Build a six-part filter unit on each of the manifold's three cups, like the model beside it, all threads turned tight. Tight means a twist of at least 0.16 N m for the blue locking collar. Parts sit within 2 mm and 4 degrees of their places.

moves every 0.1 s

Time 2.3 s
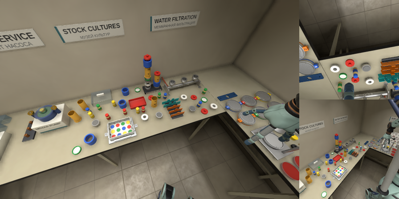C552 R613611291500600499409501543142t500418647i571541647m429541647e564513230 E525552

hold
R500496500
R500488501e500489500
R501480501e501479501
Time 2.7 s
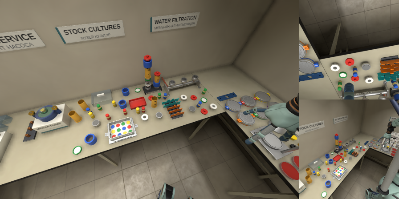C552 R613610292500600500409501543142t500418647i571541647m429541647e564514231 E525552

R502477503501500500500e501473501
R501482502500500500500e502474502
R499487499e502479503
R498497497e502489502
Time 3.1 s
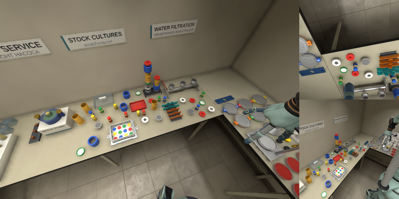C552 R613612293500600500409501542142t500418647i571541647m429541647e564513231 E525552

hold
hold
R500498499500500500500
hold
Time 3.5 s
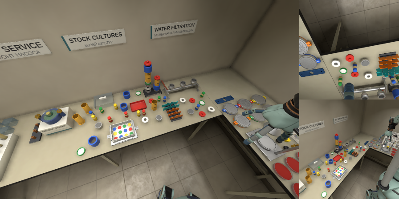C552 R613612292500600499409501543142t500418647i571541647m429541647e565512232 E525552

hold
B505500506
B512500517
B520501529
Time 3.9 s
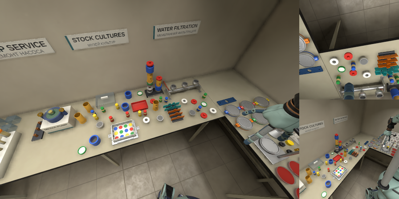C552 R613612292500600500409501543142t500418647i571541647m429541647e565512231 E525552

B528501540
B536501550
B542502559
B546503566
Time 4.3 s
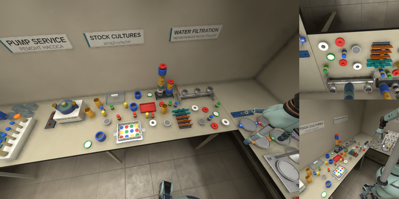C552 R613612292500600500409501542142t500418647i571541647m429541647e565512232 E525552

B550504573
B553504576
B555504578
B555504578
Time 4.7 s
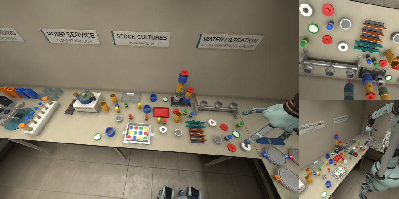C552 R613613292500600499409501542142t500418647i571541647m429541647e564512229 E525552

B553503575
B550503572
B546503567
B541503559
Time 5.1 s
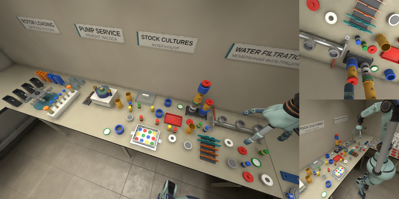C552 R613613292500600499409501542142t500418647i571541647m429541647e564512229 E525552

B535502550
B527501540
B519500528
B511500516
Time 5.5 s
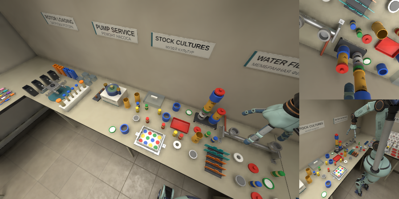C552 R613613292500600499409501542142t500418647i571541647m429541647e564512231 E525552

hold
hold
hold
hold
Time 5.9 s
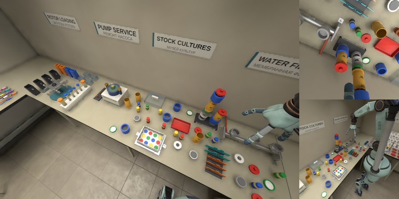C552 R613612292500600499409501542142t500418647i571541647m429541647e565512232 E525552

hold
hold
hold
hold
E496500
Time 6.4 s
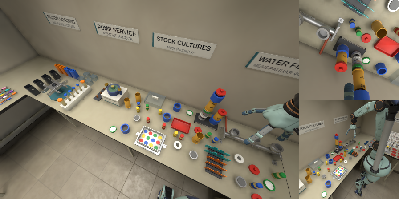C552 R613612292500600499409501542142t500418647i571541647m429541647e565512232 E525552

E476502
E445505
E414507
E395509
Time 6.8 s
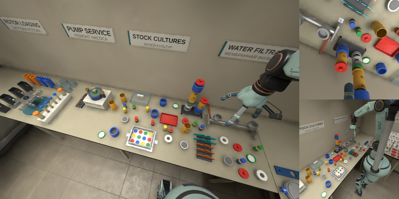C553 R595612318500600499402501519142t500418647i571541647m429541647e562512247 E511553

E397509
E419507
hold
hold
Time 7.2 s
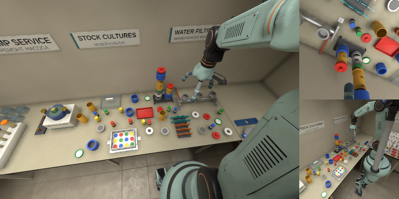C555 R560611344501600500401501487142t500418647i571541647m429541647e553511266 E492554

hold
hold
hold
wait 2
R498493499t500509500i492495500m508495500
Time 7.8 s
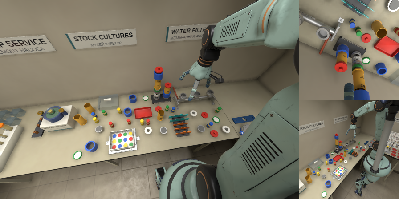C555 R559611344501600500401501485142t500418647i571541647m429541647e552511267 E491554

R494488497t500512500i490494500m510494500
R483491491500499500500t500511500i490495500m510495500
R472500485500497500500t500508499i491495499m509495499
R464510481500494500500t500506500i491495500m509495500
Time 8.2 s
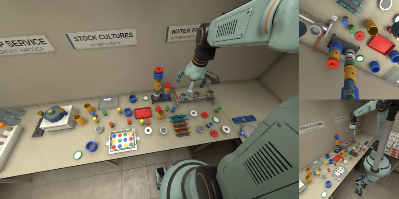C555 R550609340501600500402501482118t500432647i557533647m443533647e551510262 E491554

R460519480500492501500t500505500i491494500m509494500
R460525480500490501500t500506500i490494500m510494500
R462529480500489501500t500507500i490494500m510494500
R464533480500488501500t500508500i490495500m510495500
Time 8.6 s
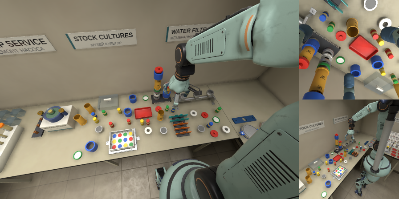C555 R535619332501600500405501469098t500439647i547527647m453527647e548509261 E491554

R466534482500488501500t500508500i490494500m510494500
R467536483500487501500t500508500i490494500m510494500
R468538484500487501500t500508500i490494500m510494500
R470539484500487500500t500509500i495497500m505497500
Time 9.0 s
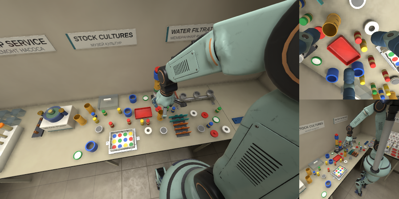C555 R519637324500600500414501449071t500450647i535520647m465520647e544511267 E491554

R471540484500487500500t500511500i496498500m504498500
R472540485500489501500t500512500
R473541486500490501500t500507499i489493497m512493497
R476540487500491501500t500504500i499499500m501499500
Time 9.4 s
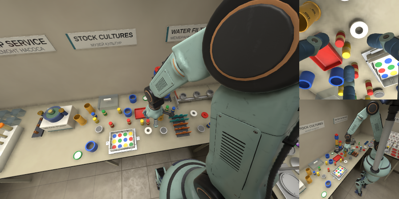C555 R507654318501600500424501436054t500462646i529516646m472516646e533517279 E491554

R478537488500493501500t500502500
R483531491500495501500m495503501
R488526494500497500500
R493518497500499500500i501501500
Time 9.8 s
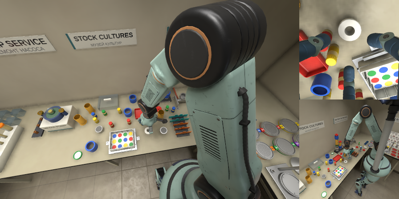C555 R500667315501600500428500431057t500463647i532518647m468518647e523525287 E491554

R497511498
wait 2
R500500500
hold
R500501500
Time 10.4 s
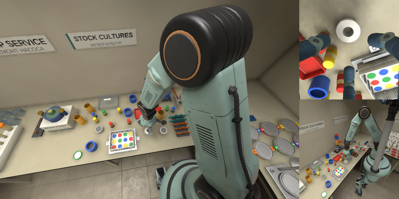C555 R499669314500600500428500431058t500463647i532518647m468518647e521527289 E491554

R500506501
R500512502
R500518502
R500521501
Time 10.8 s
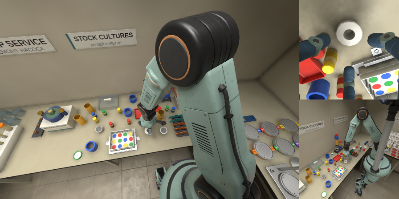C555 R499674315500600500428500431058t500463647i532518647m468518647e519530293 E491554

R500520500
R500518500
R500514500
R500508500
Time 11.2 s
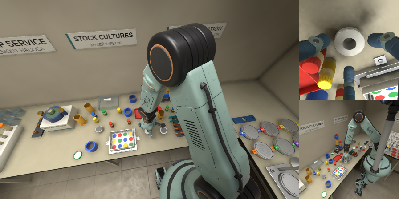C555 R499681315500600500428500431058t500463647i532518647m468518647e515536298 E491554

R500504500
hold
hold
hold
R499504500
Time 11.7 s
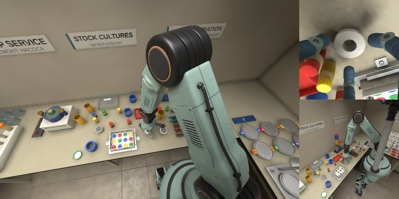C555 R499683315500600500428500431058t500463647i532518647m468518647e515537298 E491554

R499509500
R500510500
R500508500t500506500i495497500m505497500
R500505500t500510500m509495500
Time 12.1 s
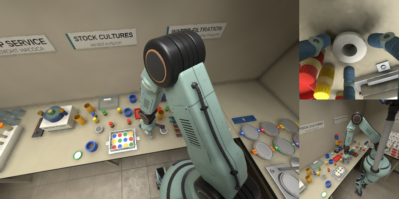C555 R499687315500600500428500431056t500464647i531518647m468518647e513540300 E491554

R500504500t500505500m505497500
Rt500502500i495497500m505497500
Rt500502499i495497498m504498498
Rt500507498i491495497m508495497
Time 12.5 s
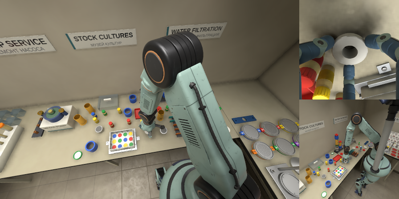C555 R499688315500600500428500431048t500469647i528516647m473516647e513541301 E491554

Rt500510496i488494495m511494495
Rm511494496
Rt500509497
R500499500
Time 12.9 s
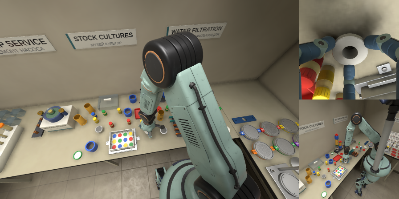C555 R499688315500600500428500431045t500470646i527516646m474515646e513541301 E491554

R500492500t500508498
R500483500
R500472500
R503464501
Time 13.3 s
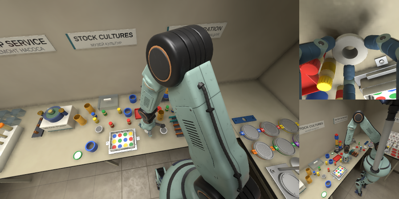C555 R499683315500600500428500431045t500470646i527516646m474515646e516535297 E491554

R515461505500502500500
R530463511500505500500
R542471516499509500500
R548479518499513500500
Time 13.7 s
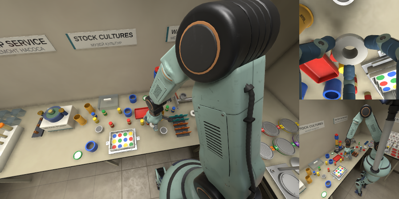C555 R511665319499600500423500436045t500470646i527516646m474515646e529524289 E491554

R550485518500516499500
R551488519500518499500
R551489520500519499500
R551490521500521499500
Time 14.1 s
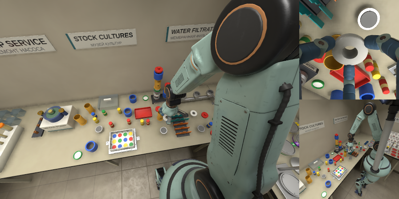C555 R532659327499600500409499458045t500470646i527516646m474515646e542520287 E491554

R552491521500523499500
R551491522500524499500
R549491524500524499500
R549491526500525499500
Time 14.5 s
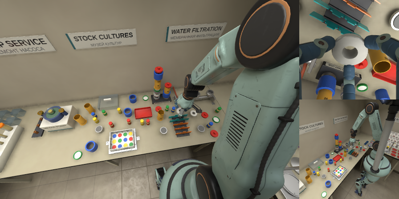C555 R554655336499600500400499492045t500470646i527516646m474515646e552520289 E491554

R547491526500525499500
R546491527500525499500
R546491529500525499500
R546491531500525499500
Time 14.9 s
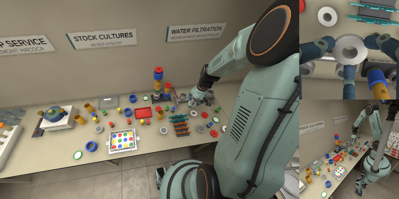C555 R574651348499600499404499529045t500470646i527516646m474515646e560523293 E491554

R544491532500523499500
R543491533501522499500
R542491534501522500500
R542491535500521500500
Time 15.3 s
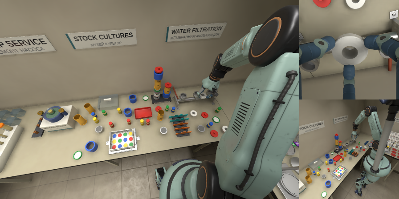C555 R593647362499600500420500560045t500470646i527516646m474515646e569530299 E491554

R542493536500518500500
R541496535501516499500
R539500533501514499500
R535505530500511500500
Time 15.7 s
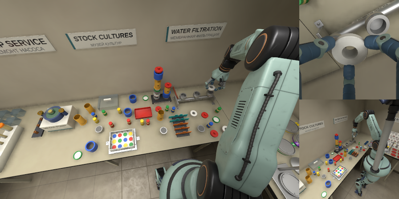C555 R611645377500600500437500578045t500470646i527516646m474515646e578541308 E491554

R528511524500507500500
R520516517501504499500
R510514509
R503509503
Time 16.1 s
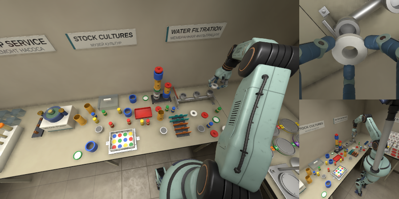C555 R620651384500600499444500583045t500470646i527516646m474515646e584553314 E491554

R500504501
hold
R500500500
hold
R500501500
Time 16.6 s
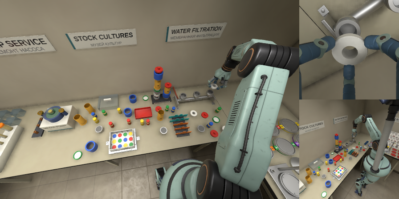C555 R621652385500600500443500582045t500470646i527516646m474515646e584553315 E491554

R501506499
R502512498
R502518498
R501521499
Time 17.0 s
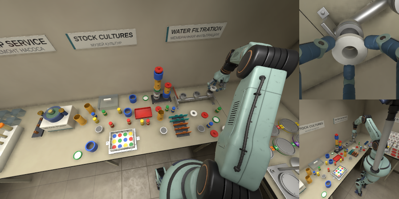C555 R621658384500600500443500582045t500470646i527516646m474515646e585555315 E491554

R500519499
R500515499
R500511500
R500508500
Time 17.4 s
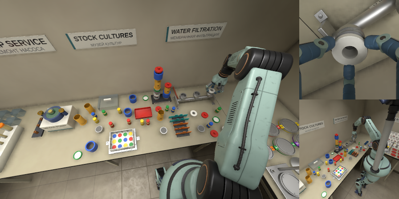C555 R621663384500600500443500582045t500470646i527516646m474515646e586558317 E491554

R500507500i489493496m510493496
R500506500
R500504500
R500503500
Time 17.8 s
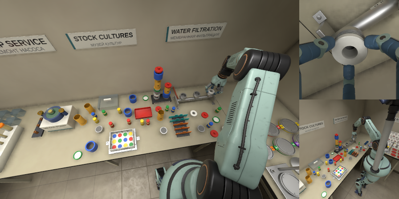C555 R621666384500600500443500582045t500470646i528515646m474515646e586560318 E491554

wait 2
Rt500507498i492495498m508495498
R500500500t500502499i497498499m503498499
Rt500499500i501501500m499501500
Rt500497500i503502500m497501500
Rt500495500i504502500m496502500
R500499500
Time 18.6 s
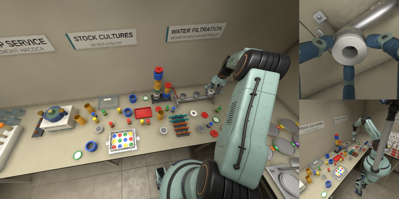C555 R621666384500600500443500582052t500467646i530517646m471516646e586560318 E491554

R500493500t500497500i501501500
R498486499t500498500i500501500m499501500
R489479496m499501500
R476477492
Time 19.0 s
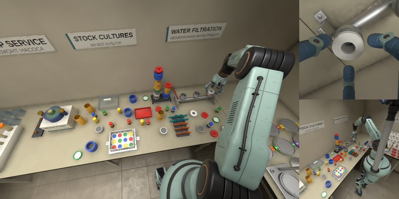C555 R620662383500600500443500582056t500464646i532518647m469518646e584555316 E491554

R461483487
R449491484i501500500
R443497482499499501500
R443501481
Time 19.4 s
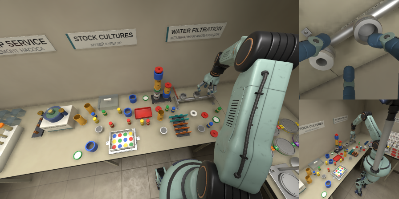C555 R602656378500600500443500582057t500463646i532518647m468518646e574543311 E491554

R443503481500499500500
R443504482500499500500
R442504482
R443504482499499501500
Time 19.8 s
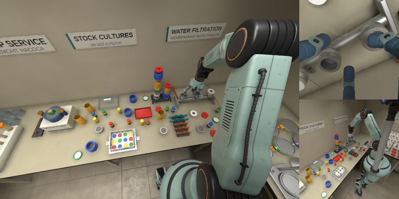C555 R577657370501600500442500581058t500463646i532518647m468518646e561535307 E491554

R443505481
R443505481500498501500
R443504481
R443504482
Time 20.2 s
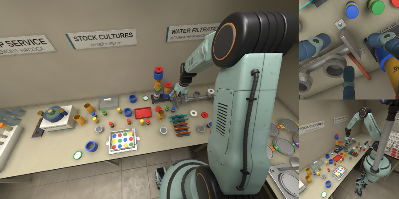C555 R552659362500600500440500580058t500463646i532518647m468518646e549532304 E491554

R444505482499499501500
R444505482499498501500
R443504482500498501500
R443504481
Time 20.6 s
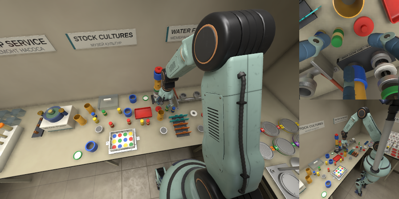C555 R524662353500600500438500579058t500463646i532518647m468518646e537531301 E491554

R443504481500499500500
R443505481500498500500
R443505482500498501500
R443505481
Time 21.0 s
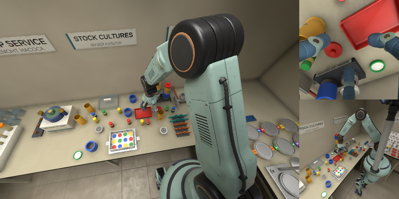C555 R499664345501600501437500577058t500463646i532518647m468518646e525532299 E491554

R443505481499499501500
R443505482499498501500
R444505482
R443505481500499501500
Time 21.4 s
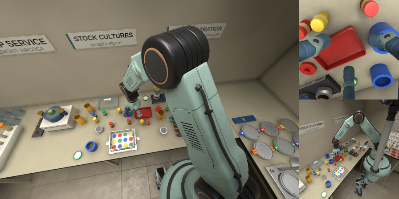C555 R477665338500600500435500576058t500463646i532518647m468518646e511537296 E491554

R443506481500499501500
R444507481500498501500
R444508481
R443509482
